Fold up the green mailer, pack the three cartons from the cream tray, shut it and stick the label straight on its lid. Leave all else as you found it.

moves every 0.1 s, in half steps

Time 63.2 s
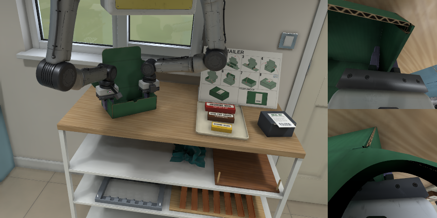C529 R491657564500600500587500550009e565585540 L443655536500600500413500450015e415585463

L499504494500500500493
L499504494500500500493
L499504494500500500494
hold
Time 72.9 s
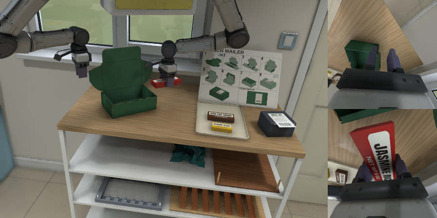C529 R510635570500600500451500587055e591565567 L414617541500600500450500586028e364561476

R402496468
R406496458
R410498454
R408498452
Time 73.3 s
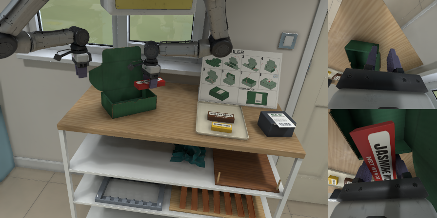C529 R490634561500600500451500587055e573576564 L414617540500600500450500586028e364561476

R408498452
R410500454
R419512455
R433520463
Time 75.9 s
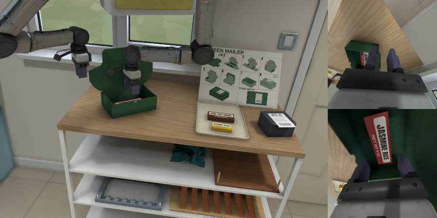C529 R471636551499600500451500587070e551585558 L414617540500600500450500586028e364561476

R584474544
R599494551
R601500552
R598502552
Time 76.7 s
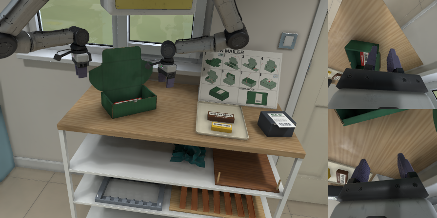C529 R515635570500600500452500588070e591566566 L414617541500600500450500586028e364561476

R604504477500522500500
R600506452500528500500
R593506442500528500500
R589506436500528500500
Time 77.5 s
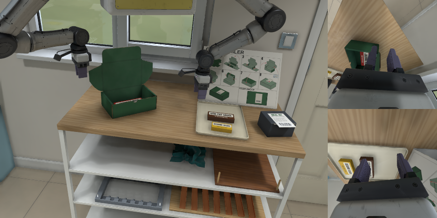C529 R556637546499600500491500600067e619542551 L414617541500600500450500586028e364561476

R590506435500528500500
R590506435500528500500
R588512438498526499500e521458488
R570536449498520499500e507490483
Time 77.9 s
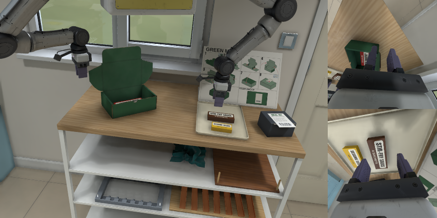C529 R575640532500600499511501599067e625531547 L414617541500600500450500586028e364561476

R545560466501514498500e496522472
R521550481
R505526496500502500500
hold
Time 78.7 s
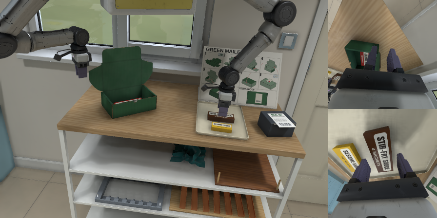C529 R580649529500600500516500599067e624535542 L414617541500600500450500586028e364561476

R500528500
R498550499
R497546498500500500497
R500530500
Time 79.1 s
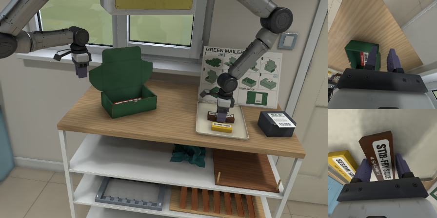C529 R579657528500600500516500599061e621541540 L414617540500600500450500586028e364561476

R502514501500500500497
hold
R500498500500500500497
hold
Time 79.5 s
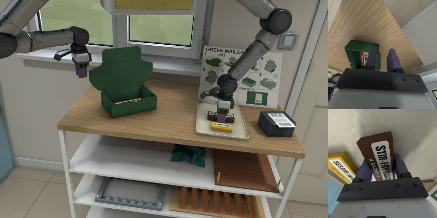C529 R579658529500600500516500599055e621542539 L414617541500600500450500586028e364561476

R500500500500500500497
hold
R500500500500500500497
hold
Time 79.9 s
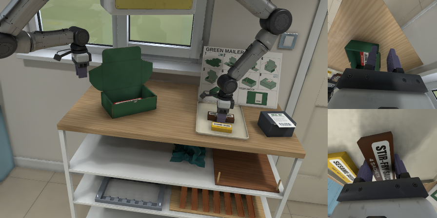C529 R579658529500600500516500599052e621542539 L414617541500600500450500586028e364561476

hold
R500488500
R498472503
R486442512
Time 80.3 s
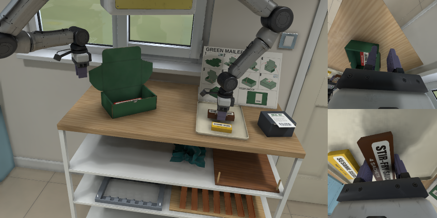C529 R579654529500600500516500599052e622540540 L414617540500600500450500586028e364561476

R468418523500498500500
R450420538500492500500
R434438549500486500500
R421464556500480500500
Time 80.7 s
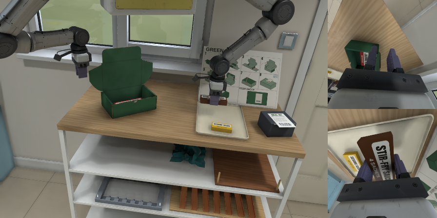C529 R567639538500600500508500600052e624534547 L414617540500600500450500586028e364561476

R416482560500474500500
R412492562500470500500
R411494564500470500500
R411494564500472500500
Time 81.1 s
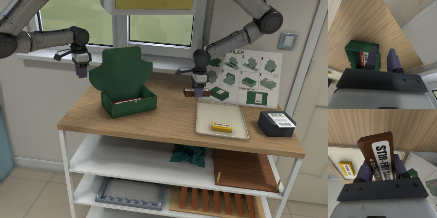C529 R548637551500600500486500599052e617544552 L414617540500600500450500586028e364561476

R414494563500472500500
R415494562500472500500
R412492562502472501500
R408494557502470501500
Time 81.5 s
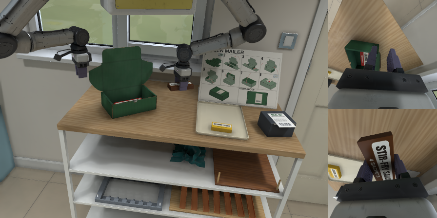C529 R528635565500600500465500594052e605556560 L414617541500600500450500586028e364561476

R407494546500470500500
R399494525500478500500
R395494504500486500500e415552524
R397496481
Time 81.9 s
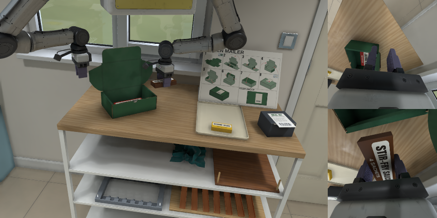C529 R506634569500600500451500587052e588567566 L414617540500600500450500586028e364561476

R401498466
R404500454
R405498450
R407498451
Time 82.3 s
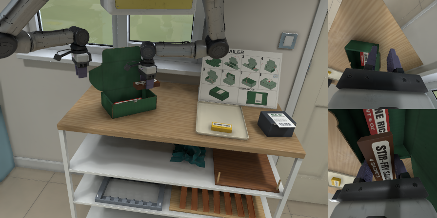C529 R485634559500600500451500587052e569578564 L414617541500600500450500586028e364561476

R407500451
R414510454
R428520462
R459516478
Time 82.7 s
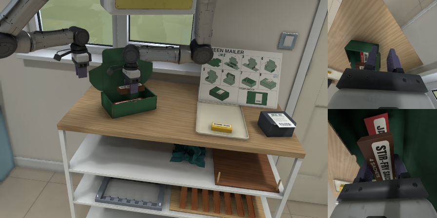C529 R468637550500600500451500587052e550584558 L414617540500600500450500586028e364561476

R488506493
R502500501
hold
R500502500
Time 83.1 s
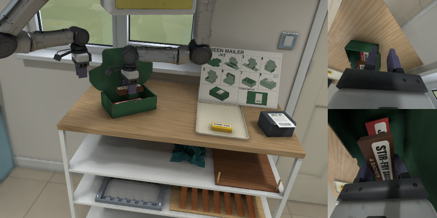C529 R468637549500600500451500587052e549585558 L414617540500600500450500586028e364561476

R500524500
R500548500
R501556498
R503554500
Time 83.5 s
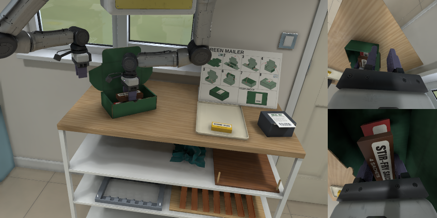C529 R468647549500600500451500587052e548585556 L414617540500600500450500586028e364561476

R500540500
R500526500500498500514
hold
R500502500
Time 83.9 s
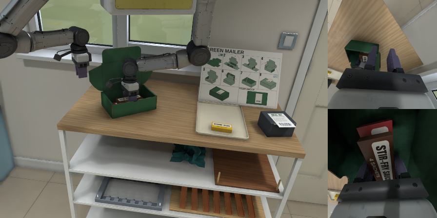C529 R468652549500600500451500587057e547586555 L414617541500600500450500586028e364561476

hold
hold
hold
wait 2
R500454500
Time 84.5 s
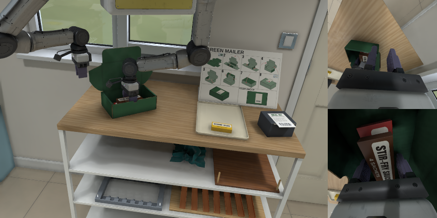C529 R468651549500600500451500587066e547586555 L414617540500600500450500586028e364561476

R505412504
R525412516
R554436528
R578464540
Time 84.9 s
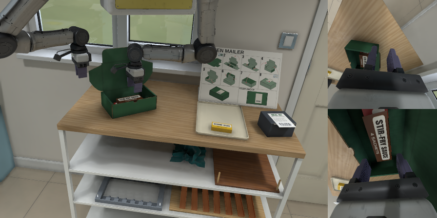C529 R475634553500600500451500587066e555583560 L414617541500600500450500586028e364561476

R590490549
R596500551
R596502548
R596502548
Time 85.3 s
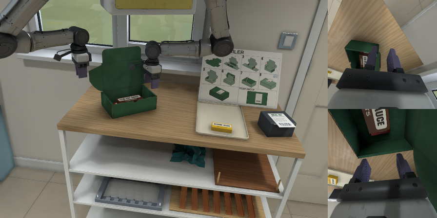C529 R496634564500600500451500587066e574576565 L414617540500600500450500586028e364561476

R597502544500502500496
R599502528500504500500
R601502505500508500500
R596504474500516500500
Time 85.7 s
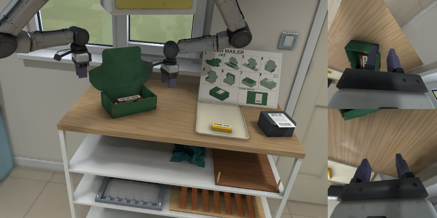C529 R518635568500600500455500589062e593564565 L414617541500600500450500586028e364561476

R585506446500522500500
R576506427500524500500
R573506422500524500500
R572506419500524500500
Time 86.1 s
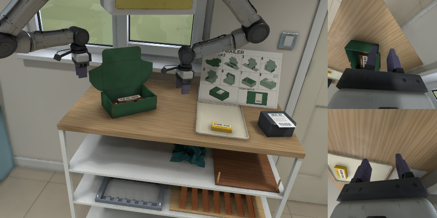C529 R535636553500600500472500596062e607555556 L414617541500600500450500586028e364561476

R569504419500524500500
R568504421500524500500
R569506419500524500500
R569506419500524500500
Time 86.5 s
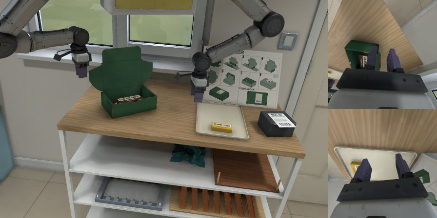C529 R550637535500600500490500600062e617547546 L414617541500600500450500586028e364561476

R571504421500524500500
R571504421500524500500e525464473
R571506421498522499500
R568506421498524499500
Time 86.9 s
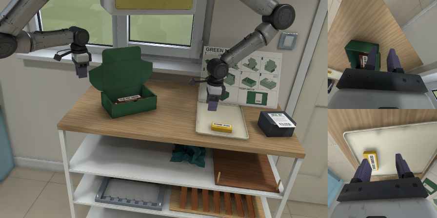C529 R566638518500600500508500600062e623539540 L414617541500600500450500586028e364561476

R567510423500524500500
R553534438500518500500
R535558459500512500500
R516550482
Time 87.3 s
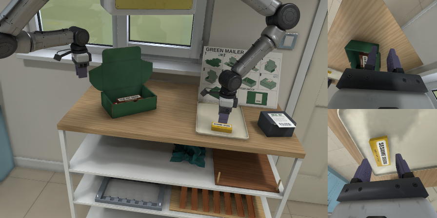C529 R576647506499600500520500598062e624538532 L414617540500600500450500586028e364561476

R505526494
R500510503
hold
hold
hold
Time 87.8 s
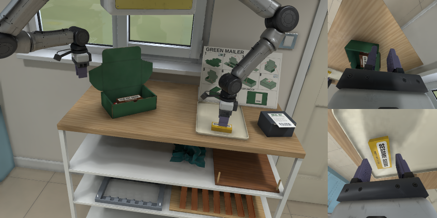C529 R576649506500600500520500598062e623540530 L414617541500600500450500586028e364561476

R500528500500500500497
R498552499
R497548498
R500528500
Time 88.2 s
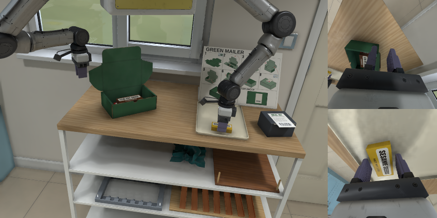C529 R576657506499600500520500598058e620545528 L414617540500600500450500586028e364561476

R502514501500500500497
hold
R500500500500500500497
hold
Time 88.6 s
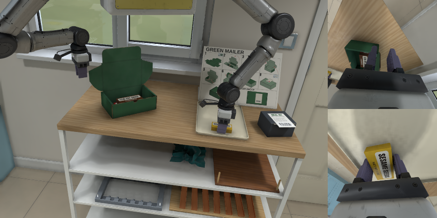C529 R576659506499600500520500598052e619546527 L414617541500600500450500586028e364561476

R500500500500500500497
R500500500
R500500500500500500497
hold
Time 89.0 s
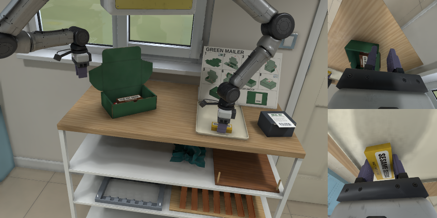C529 R576659506499600500520500598047e619546527 L414617541500600500450500586028e364561476

R500500500500500500497
hold
hold
R500488500
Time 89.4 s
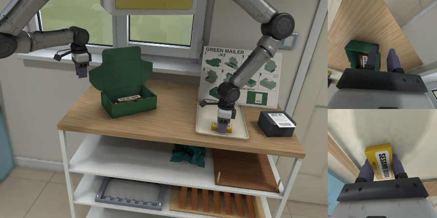C529 R576659506499600500520500598045e619546527 L414617541500600500450500586028e364561476

R498472503
R487444518
R472422534
R458422551500494500500
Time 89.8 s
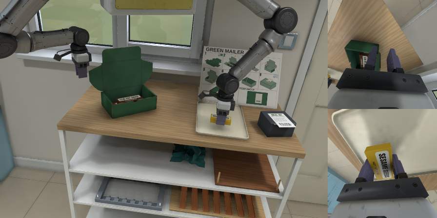C529 R573647509499600500520500598045e623540532 L414617541500600500450500586028e364561476

R445438561500488500500
R436462570500482500500
R433482577500476500500
R429492582500472500500e474536543
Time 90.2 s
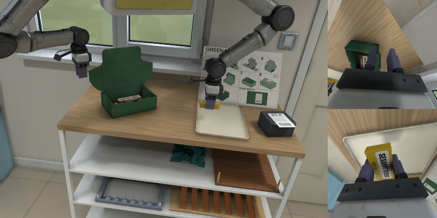C529 R560638524500600500507500600045e622540540 L414617540500600500450500586028e364561476

R428494581500472500500e469540542
R428494581500474500500e466540539
R429496579500474500500
R431496581502474501500
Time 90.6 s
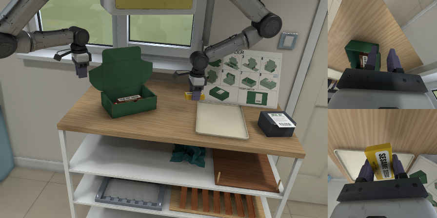C529 R544637542500600499486501599045e614549549 L414617541500600500450500586028e364561476

R431494581502474501500
R431494581500474500500
R429494579500474500500
R424494573500472500500
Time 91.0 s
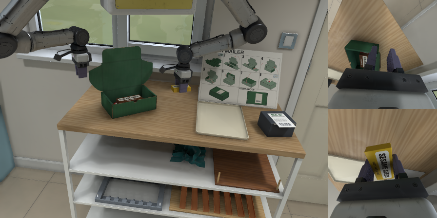C529 R529636559500600500467500594045e604557559 L414617541500600500450500586028e364561476

R418494564500472500500
R406496543500478500500
R400496518500486500500
R399498488
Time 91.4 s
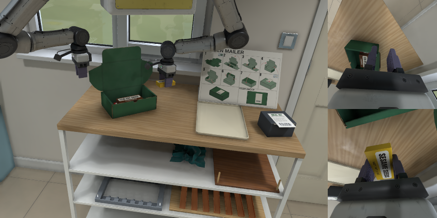C529 R509635569500600499452500588045e588567567 L414617541500600500450500586028e364561476

R402498468
R404498454
R405498450
R408500450
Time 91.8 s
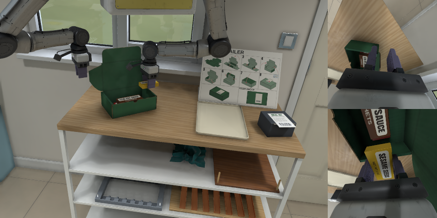C529 R488634560500600500451500587045e569578564 L414617541500600500450500586028e364561476

R407502451
R416512456
R430520463
R461516479
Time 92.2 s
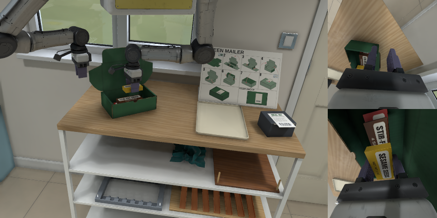C529 R470637550500600500451500587045e551584558 L414617540500600500450500586028e364561476

R486506492
hold
hold
R500528500
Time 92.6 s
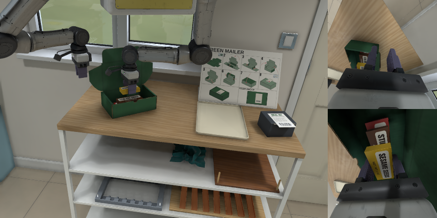C529 R468638549500600500451500587045e549585558 L414617541500600500450500586028e364561476

R502552501
R503546500
R500528500500498500516
R500512500
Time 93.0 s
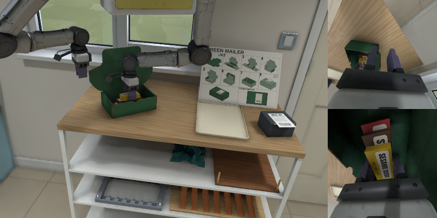C529 R468647549500600500451500587045e548585556 L414617541500600500450500586028e364561476

hold
hold
hold
hold
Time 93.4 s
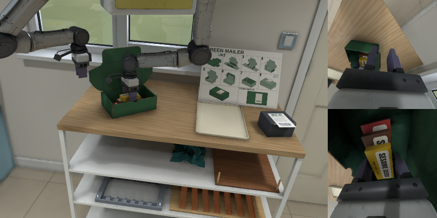C529 R468647549500600500451500587061e548585556 L414617541500600500450500586028e364561476

hold
hold
R505456504
R514418508
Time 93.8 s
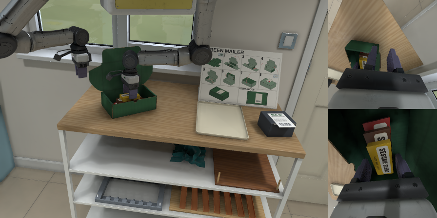C529 R469640550500600500451500587061e549585557 L414617540500600500450500586028e364561476

R545428523
R574458537
R593474546
R593482549
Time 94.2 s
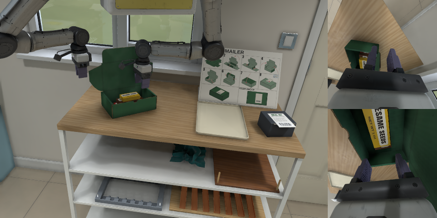C529 R485631558500600500451500587061e564580562 L414617541500600500450500586028e364561476

R592484548
R591482552
R582474558
R570466567500500500467
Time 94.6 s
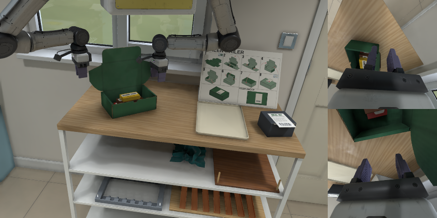C529 R503626570500600500451500587061e582570568 L414617540500600500450500586028e364561476

R550460577
R527460585
R487466585498500499500
R457476575
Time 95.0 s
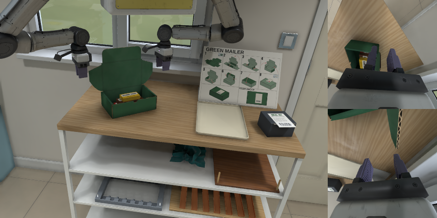C529 R506618588500600499451501587049e587562576 L414617541500600500450500586028e364561476

R462486544
R487494515
hold
hold
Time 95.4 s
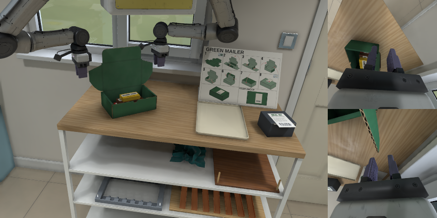C529 R502617592500600499451501587028e583563580 L414617541500600500450500586028e364561476

hold
hold
R473502485500500500472 L524500518498502499472
R449502472 L548500533
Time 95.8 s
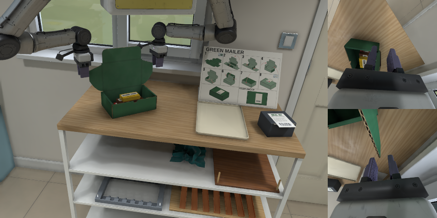C529 R500617590500600499451501587028e581564580 L416617542501600499450501587028e365563478

R449500472 L549498531
R465500477500506500500 L537500517499496502500
R486500475502530501500 L528500499502470501500
R503500470502558501500 L523500482503444502500
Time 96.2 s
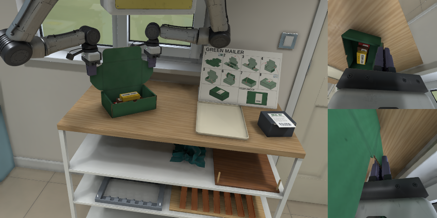C529 R493617584500600500465500594003e574569577 L424617545500600500438500578003e372570483

R509500464502570501500 L526500475503432500500
R504500464503572502500 L529500477503428500500
R500502463503572502500 L531500481504428501500
R494502464502572504500 L532502484504428501500
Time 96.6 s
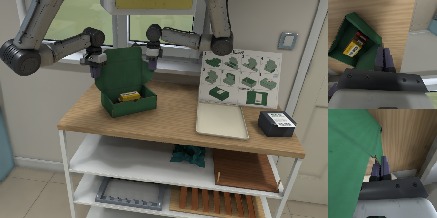C529 R494617576498600502518498598002e575575566 L431617540499600502407498536002e382575474

R491502466500572503500 L533502489504428498500
R489502467500570503500 L534502495504428498500
R485502469502570504500 L534502498506428499500
R481502471502572504500e475526439 L534502501506428499500
